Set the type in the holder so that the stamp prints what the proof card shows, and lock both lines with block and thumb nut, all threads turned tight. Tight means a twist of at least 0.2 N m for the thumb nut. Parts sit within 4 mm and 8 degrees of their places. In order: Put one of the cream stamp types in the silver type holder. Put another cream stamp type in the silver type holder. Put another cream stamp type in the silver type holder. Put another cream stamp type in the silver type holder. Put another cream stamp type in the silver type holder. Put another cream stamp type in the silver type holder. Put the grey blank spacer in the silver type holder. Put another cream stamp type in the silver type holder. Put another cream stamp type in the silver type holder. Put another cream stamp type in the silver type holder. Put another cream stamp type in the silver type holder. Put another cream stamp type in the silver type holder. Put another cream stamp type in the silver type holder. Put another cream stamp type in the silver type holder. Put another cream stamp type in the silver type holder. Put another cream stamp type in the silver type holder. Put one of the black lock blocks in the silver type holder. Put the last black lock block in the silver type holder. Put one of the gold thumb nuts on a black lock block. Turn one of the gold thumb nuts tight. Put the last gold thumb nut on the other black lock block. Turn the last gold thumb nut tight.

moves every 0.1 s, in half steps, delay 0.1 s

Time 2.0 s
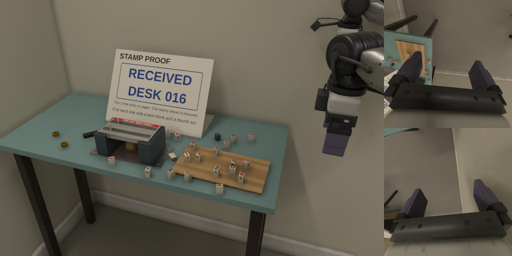C531 R623592507500600500534500594094e698568483 L575593391500600500466500406094e610552317

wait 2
R503506495500500502500
R505514488501502504500
R511524479500502508500
R516532471501502512500
R522538464501502514500
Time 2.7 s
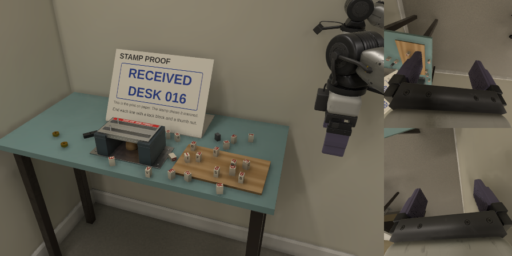C531 R625595504496600500535501594094e701570481 L575593391500600500466500406094e610552317

R527540457500504518500e564520466
R531540451499506521500e575518461
R538540445499508523500e583516453
R545536440498508525500e592512445
R548528435498510527500e597506442
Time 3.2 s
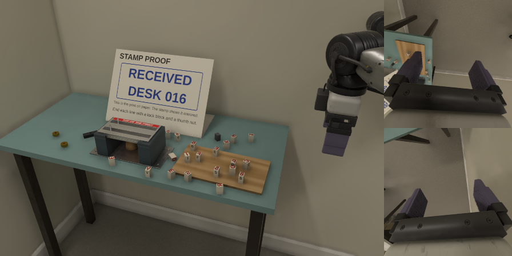C531 R632604494481598501538506592094e718574472 L575593391500600500466500406094e610552317

R552520436496512528500e603498440
R555510437494512528500e604490438
R552504426500508525500e595486434
R540504402512500514500e570488425
R526500378518492506500e550492418
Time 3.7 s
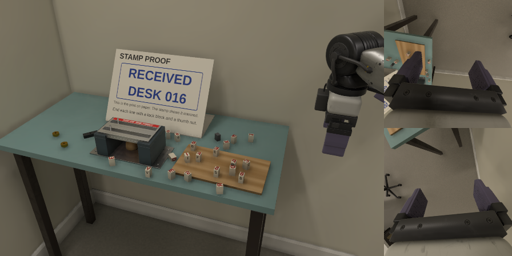C531 R646609475457590503543517588094e743574456 L575593391500600500466500406094e610552317

R514488379520490505500e535490422
R512476390520490505500e530488427
R510468405518492508500e527486434
R508466416514494509500e525486441
R506464433511496510500e519486450
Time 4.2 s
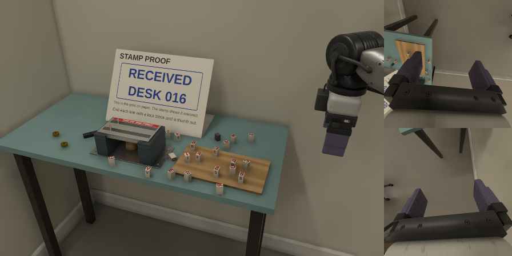C531 R650605448453587514536505593094e753571437 L575593391500600500466500406094e610552317

R504464448508498508500e515486459
R503470460508498506500
R502478473505500505500
R501488485
R499494494500500502500
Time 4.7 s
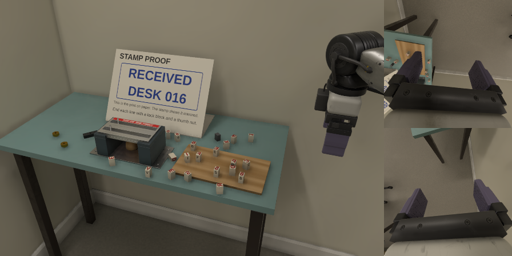C531 R651597435446582520534500594094e757567426 L575593391500600500466500406094e610552317

hold
hold
L501500498500500500460
L507500486500498500460
L515500470500494500460
L531500441500488500500
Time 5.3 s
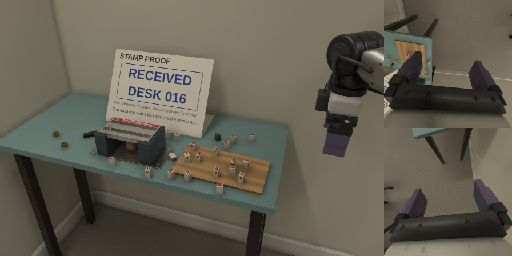C531 R651596435446582520534500594094e757567426 L575593391500600500466500406094e610552316

L543500415500482500500
L551502397500478500460
L556502390500478500468
L558500389500478498500
L557500387500478498500
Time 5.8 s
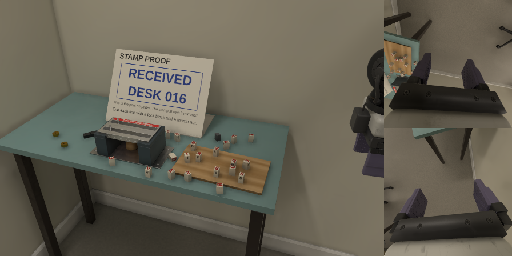C531 R651596435446582519534500594094e757567426 L586593369499600500481500402058e620552295

L557500387500476500500
L558502389500476500500
L558500389500478498500
L556502390500478498500
L554506392500478500500e543398407
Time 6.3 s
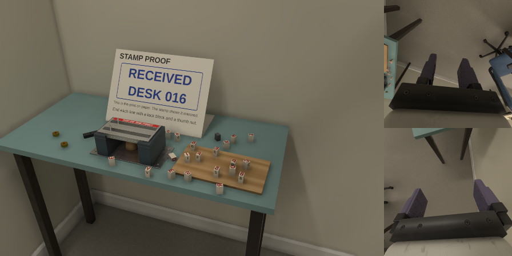C531 R651596435446582519534500594094e757567426 L601593341500600500502500400044e636540267

L551512403500480500500
L538518427500486500500
R500500502 L524522455500490500500
L509518479
hold
